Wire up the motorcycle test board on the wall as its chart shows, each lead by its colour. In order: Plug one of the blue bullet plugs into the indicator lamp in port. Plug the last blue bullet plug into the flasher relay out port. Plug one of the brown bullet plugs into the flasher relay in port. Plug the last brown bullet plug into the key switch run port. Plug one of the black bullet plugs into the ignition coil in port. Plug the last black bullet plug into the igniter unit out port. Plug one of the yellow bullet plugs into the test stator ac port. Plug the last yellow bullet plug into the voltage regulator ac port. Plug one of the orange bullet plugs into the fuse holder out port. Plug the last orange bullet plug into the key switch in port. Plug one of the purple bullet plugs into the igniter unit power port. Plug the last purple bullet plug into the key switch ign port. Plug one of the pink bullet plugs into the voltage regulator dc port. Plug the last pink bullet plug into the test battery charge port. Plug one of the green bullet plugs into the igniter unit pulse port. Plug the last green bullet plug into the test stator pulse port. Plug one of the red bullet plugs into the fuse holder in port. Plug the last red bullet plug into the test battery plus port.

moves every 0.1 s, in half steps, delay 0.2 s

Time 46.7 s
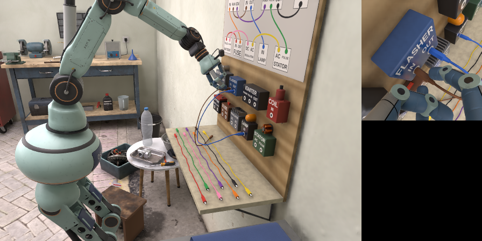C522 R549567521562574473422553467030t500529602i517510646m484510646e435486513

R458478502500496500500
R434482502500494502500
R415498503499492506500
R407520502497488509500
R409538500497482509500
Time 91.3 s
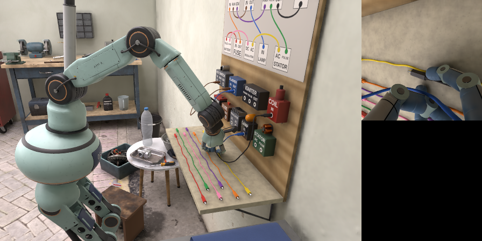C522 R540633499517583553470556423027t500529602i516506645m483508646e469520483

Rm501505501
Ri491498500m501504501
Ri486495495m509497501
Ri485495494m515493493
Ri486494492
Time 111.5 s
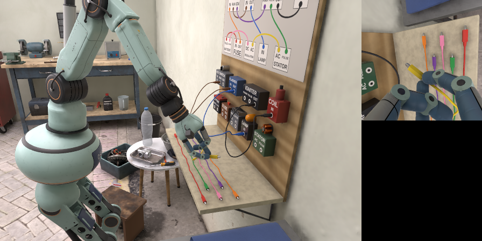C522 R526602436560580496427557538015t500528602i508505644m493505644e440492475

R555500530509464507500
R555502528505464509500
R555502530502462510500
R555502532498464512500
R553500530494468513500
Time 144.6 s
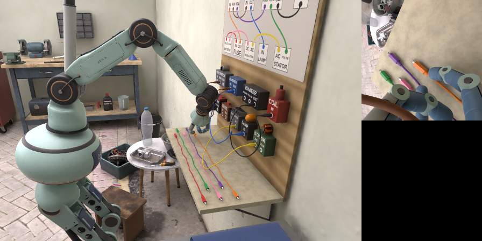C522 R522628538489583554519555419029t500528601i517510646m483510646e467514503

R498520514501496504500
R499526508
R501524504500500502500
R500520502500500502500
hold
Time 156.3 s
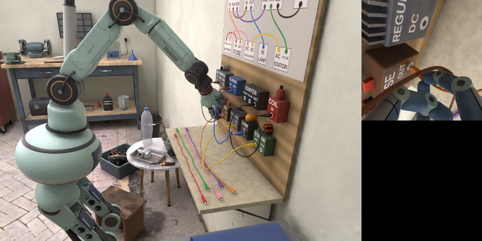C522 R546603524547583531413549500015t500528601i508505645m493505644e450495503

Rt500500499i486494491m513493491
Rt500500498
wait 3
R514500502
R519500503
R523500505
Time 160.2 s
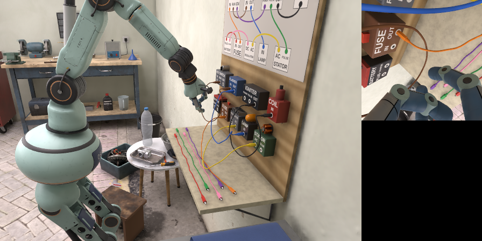C522 R521590519539586533413546483029t500528602i517510647m483510646e429481501

R422506437497518507500
R445518419499528504500
R470526408498532502500
R491534402496536503500
R505536402496538503500
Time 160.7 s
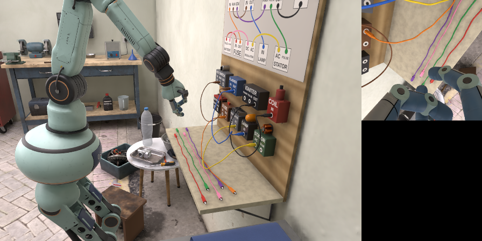C522 R503592500542587525410544499029t500528602i517510647m483510646e416476498

R513538401494538501500
R517538400494538499500
R520540404491538497500
R522540406490538498500
R526538405488536498500
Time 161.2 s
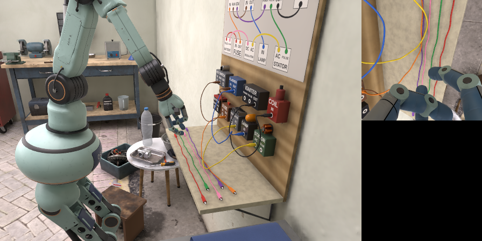C522 R506602473548588506415544528029t500528602i517510647m483510646e425480492

R528538407486536500500
R530540404486538500500
R534540408486536500500
R543544410484536500500
R552544419484536502500
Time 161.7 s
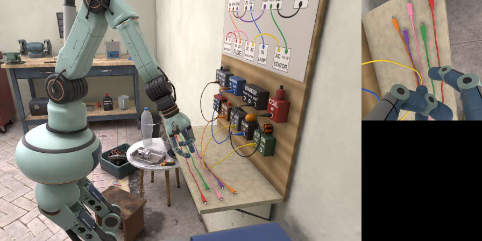C522 R513613447545587481428548550029t500528602i517510647m483510646e439489484

R570546445486534502500
R585542473488528504500
R590534496492516501500
R582520508493506495500
R566510510495500493500
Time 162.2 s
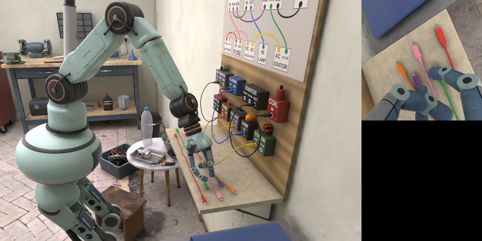C522 R531625434536585461441553561029t500528602i517510647m483510646e457505480

R550504511497498494500
R527500506
R510500502
hold
hold
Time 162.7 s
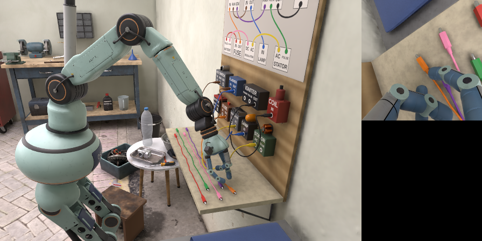C522 R542626436539583459443556560029t500528602i517510647m483510646e462511481

R505508493500500498500
R510516486500502498500
R510524486
R509526491500502500500
R505524495500502502500
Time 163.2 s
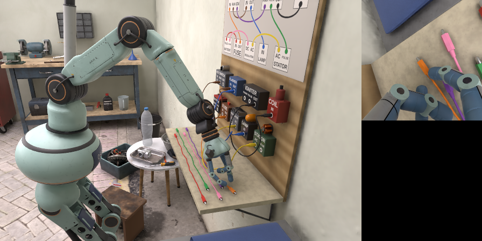C522 R544629434539582459444557560029t500528602i517510647m483510646e464514480

R502520498500500502500
R500512500
Ri500503501m500501502
Ri500506501m500504502
Ri500509502m500506503
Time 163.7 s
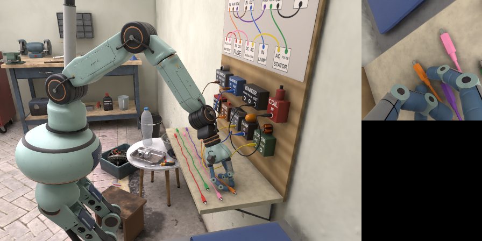C522 R544633433538583459444556561026t500528602i516507646m484507646e465517479

Ri489501500m510499500
Ri484496494m516495493
Ri486496494m514495493
Ri495499497m506499496
R500502500i497502499m506502498
Rm506502498
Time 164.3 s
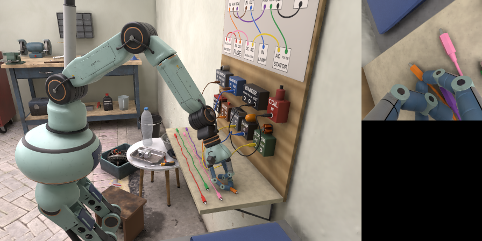C522 R544634433538583459444556561015t500528602i508504644m492504644e466517479

Rt500500498i498502500m507500498
hold
hold
hold
R496484499
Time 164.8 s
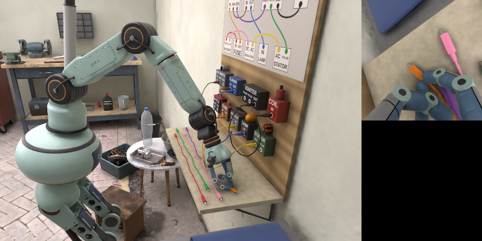C522 R544633433538583459444556561016t500528601i509505644m492505644e466517479

R488466498500502498500
R467454493500504500500t500500501i495500498m506499497
R442456491501504504500t500500502i492498497m508497496
R419466502500502510500i490497496m510497495
R404478519500502514500i489497495m511497494
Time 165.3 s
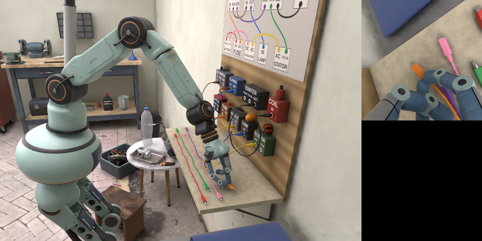C522 R539626432538583458445556562016t500528601i510506645m494505644e460508480

R400488534501500518500t500500498
R403494541501496520500i491499496m512497494
R406496547501494520500
R407494551503494520500
R414488560503492518500
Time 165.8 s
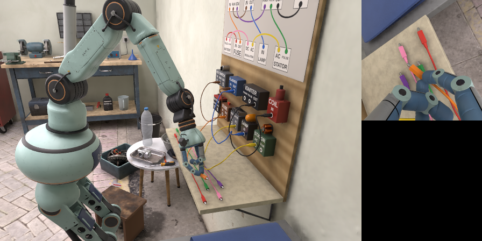C522 R514621439526587459437548561014t500528601i509505645m494504645e448495485

R422480571500486516500
R444470583500480512500
R468464592499476508500
R486458595499474506500
R497454598500472502500
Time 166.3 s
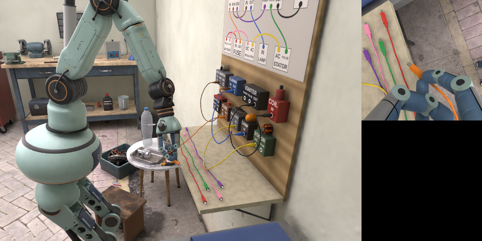C522 R495615458521590462424539552014t500528600i509504645m495504645e435485495

R505454596500470500500
R509452596500470498500
R511452597502470498500
R511454597502468498500
R515456595502470498500
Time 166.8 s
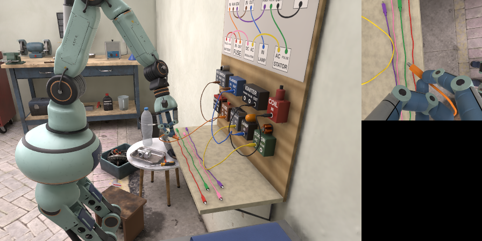C522 R495603484530590467413540530014t500528600i509504645m495504645e421478503

R517456597502470498500
R519456598500470498500
R521458596500470498500
R525458595502472500500
R527458597502472502500
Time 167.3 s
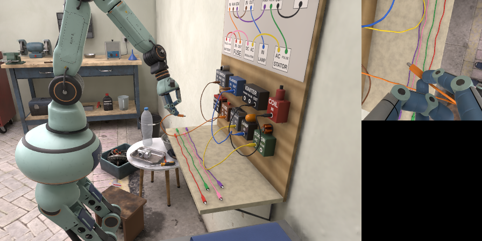C522 R499590510540589476409542505014t500528600i509504645m495504645e413476506

R529460595501472504500
R531460594500474502500
R540462591502478502500
R549464583502480502500
R562464577504482501500
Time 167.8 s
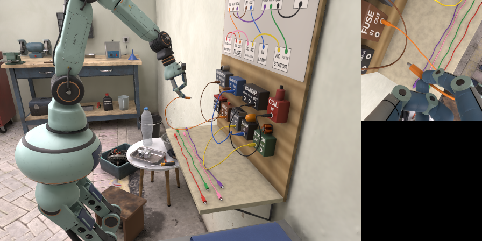C522 R507579537543589486410540482014t500528600i509504645m495504645e417477510

R571466566504486499500
R571472552504490497500
R565480539504492497500
R554486524
R539490514502498498500
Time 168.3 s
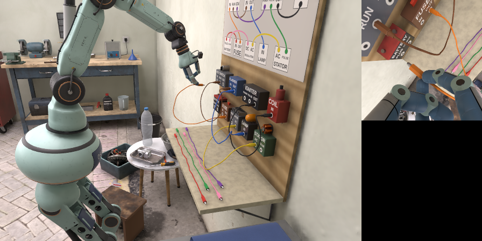C522 R525570555543590494413540471014t500528600i509504645m495504645e429483518

R519494507
R506498501502500498500
hold
hold
R505498503501502496500
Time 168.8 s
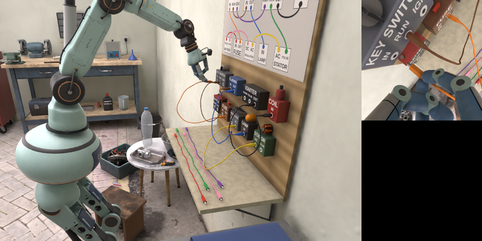C522 R532569558544590496414541471014t500528600i509504645m495504645e432485519

R509496509503504491500
R512496510503504491500
R515498508501504494500
R515500504499502496500
R512500502500500498500
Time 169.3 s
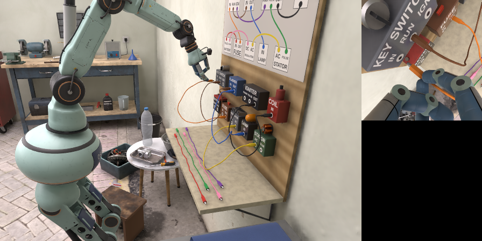C522 R534568559549587496415546474014t500528600i509504645m495504645e433486520

R512498502
R512498502
R513500504
R513498504
hold
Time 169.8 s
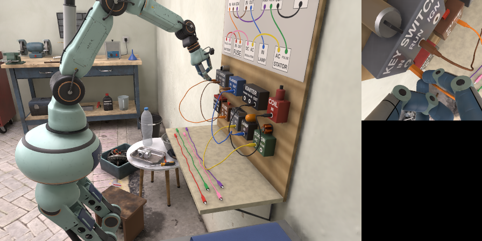C522 R537568560550587496416547474015t500528600i509505645m495505645e435487521

hold
hold
hold
Rt500500502i486490490m510490491
hold
Rt500500499
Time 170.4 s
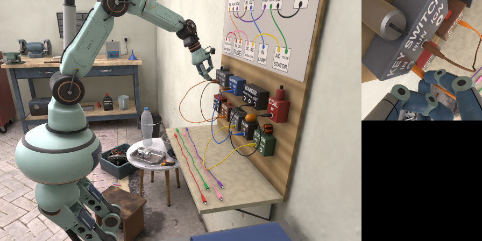C522 R538567560550587496416547474016t500528601i509507646m495507645e435487521

Ri486493492m511493492
Ri487494492
Rm512495493
hold
hold
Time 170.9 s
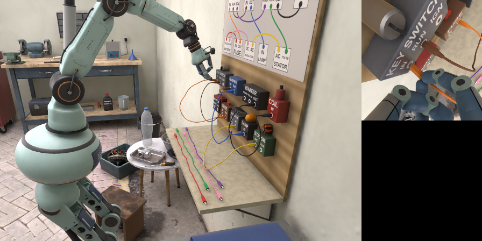C522 R538567560549587496416547474014t500528600i508504644m494504644e435487521

hold
R512500502
R519500503
R521500505
R523500507
R525502504
R521500505
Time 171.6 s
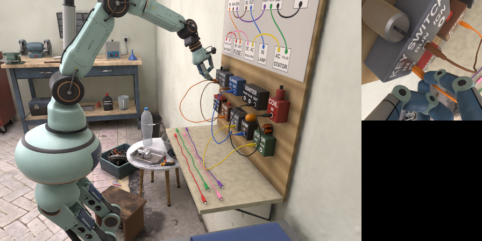C522 R540567560549587496415547474016t500528600i509507645m494507645e437489522

hold
Rt500500501
R508502501
R500502500t500500502
R500502500
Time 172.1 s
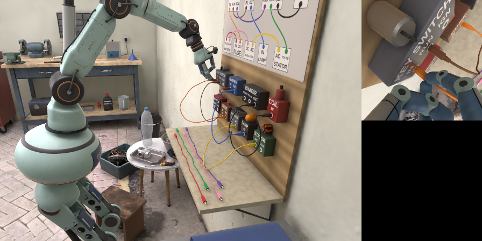C522 R541567561549587495415546474020t500528600i509510646m495510645e437489522

Ri487491491m512492492
hold
hold
Rt500500498i503502499m496502499
Ri508504499m492504499
hold
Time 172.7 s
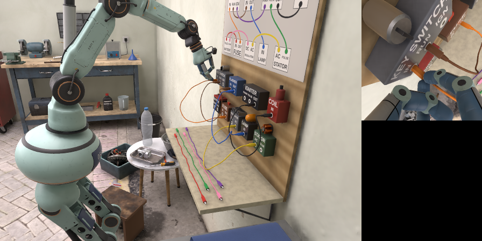C522 R540567560549587496416547474016t500528602i509507645m494507645e436488522

Ri509505500m491504500
Rt500500501i503501502m495501502
Ri499499502m498499502
Rt500500502m500498502
Ri497498501m501498501
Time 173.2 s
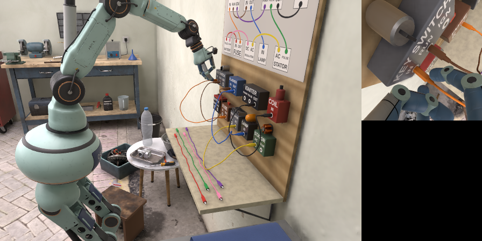C522 R541567561550587496416547474030t500528600i518511645m485511645e436488522

hold
hold
R481488497i500499500
R460478492500498500500
R438492481499496504500
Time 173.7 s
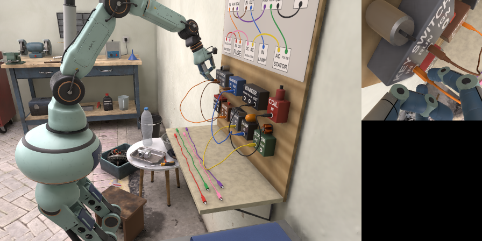C522 R539566560550587496416547474026t500528602i515509646m485509646e435487521

R425514473495494507500
R417526476492486503500
R412530481490476498500
R415530489491470493500
R420528494493468491500
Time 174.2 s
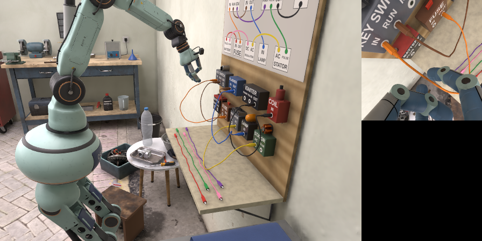C522 R519569555550587497419545462026t500528602i515509646m485509646e421479514

R426536493493466493500
R434544492493464495500
R440556491495464497500
R444568490496464501500
R450580488497464507500
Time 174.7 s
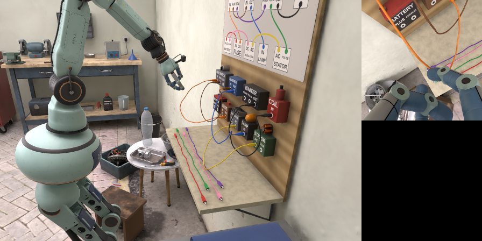C522 R500580553555583509440547436026t500528602i515509646m485509646e410475507

R457588484500466510500
R463590485502470514500
R470586486504474516500
R478582487507474519500
R484586486512474523500
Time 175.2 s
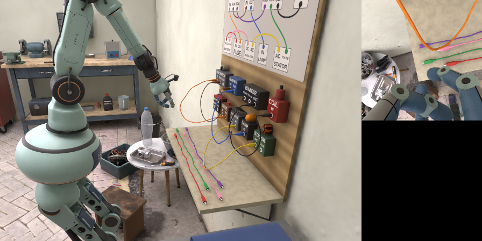C522 R488603550542587524457542420026t500528602i515509646m485509646e418477510

R500578488516474522500
R523564488519476519500
R549550492521474515500
R575534499521474507500
R584522505516480500500
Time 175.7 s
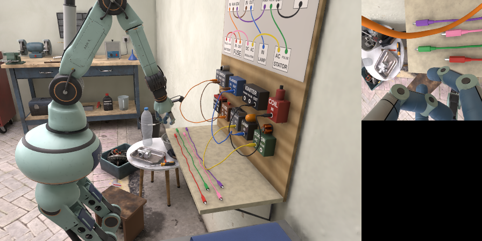C522 R491622548518588545470548418026t500528602i515509646m485509646e442490511

R580514510511488494500
R566508510507492493500
R550504509503496493500
R531500507501500494500
hold
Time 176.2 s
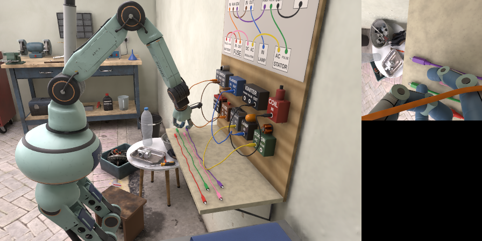C522 R510626550513583554481556419026t500528602i515509646m485509646e455501509

hold
hold
hold
R501508508506502499500
R502516514512502498500
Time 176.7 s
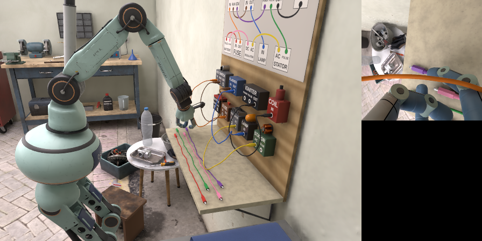C522 R511626551515582555482557420026t500528602i515509646m485509646e455501510

R504524516512504500500
R504528514512504500500
R501530508
R502524502502500502500
R502512500
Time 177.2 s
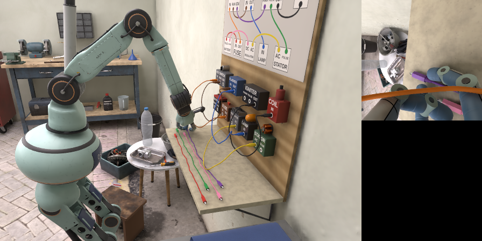C522 R512632554517577562480564426026t500528602i515509646m485509646e461507510

Ri501503501m499502501
Ri502505503m499505502
Ri502508504m499507503
Ri490499500m510500500
Ri484495492m516495492
hold
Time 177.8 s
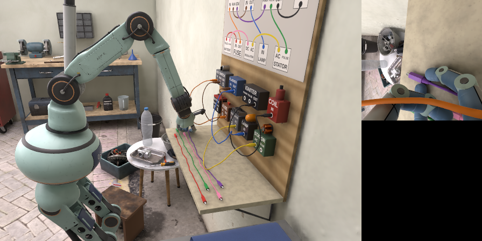C522 R512633554516577562480564426023t500528602i513506647m486507647e462508510

R500504502i491499495m508499495
Ri493502497m506502498
Ri493502498
Rm506501498
hold
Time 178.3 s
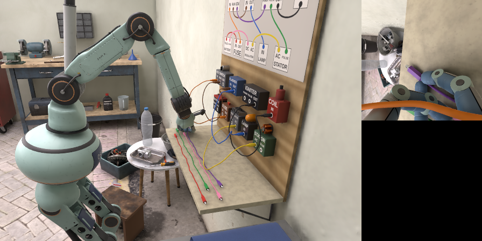C522 R512634554516577562480564426015t500528602i507504644m491504644e462509510

hold
hold
hold
hold
R496484499500502498500
R489468494
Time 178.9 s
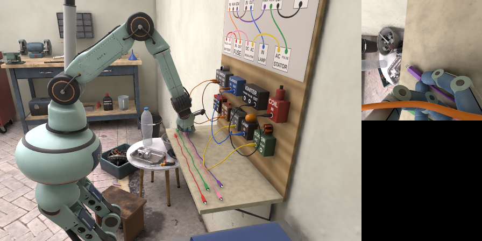C522 R512634554516577562480564426015t500528602i507504644m491505644e462509510

R469462481500502500500
R448466467499504504500
R433466458499508508500
R426462453500510510500
R434450451500514510500
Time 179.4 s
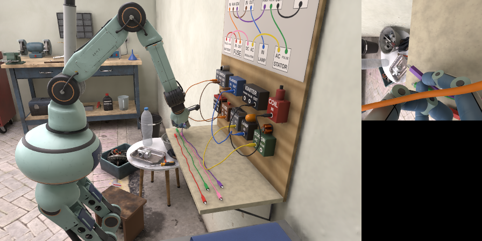C522 R502625548517578561475563427015t500528602i506506644m492505644e453498506

R444436452502518510500
R463424457503520508500
R480412461505522505500
R492406461505522505500
R500408462505522503500
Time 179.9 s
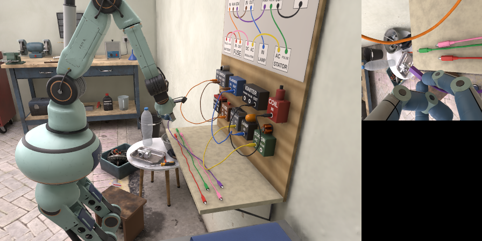C522 R489606535523577559459563434015t500528602i506506644m492505644e431482501

R510412458504524501500
R519418453502526502500
R530426447503526504500
R539432439503528504500
R549440436501528504500
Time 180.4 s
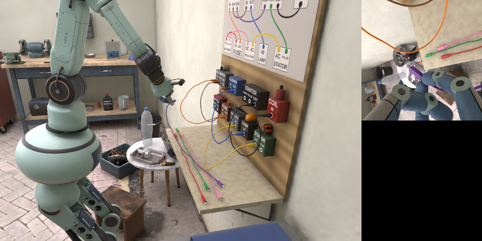C522 R493583523535576555443564448015t500528602i506506644m492506644e410475500

R554448433501528506500
R561456434501526508500
R567464437502526510500
R574472440502524512500
R578480443500522512500
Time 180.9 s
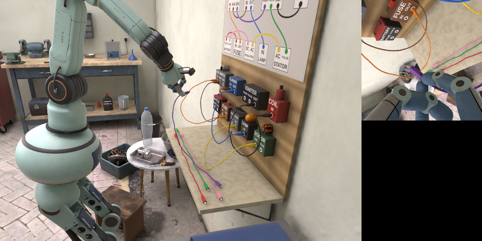C522 R508569504543578546428560465015t500528602i506506644m492505644e411475498

R583488449500522512500
R587496450500524512500
R590502454500522512500
R589506458500520510500
R578508466499520508500
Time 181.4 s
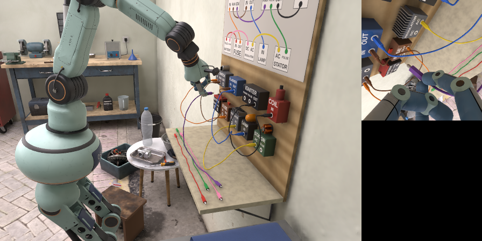C522 R531567490541583538415550482015t500528602i506506644m492505644e429482492

R566508472499518506500
R550504480499512504500
R536504486498508502500
R519502493
hold
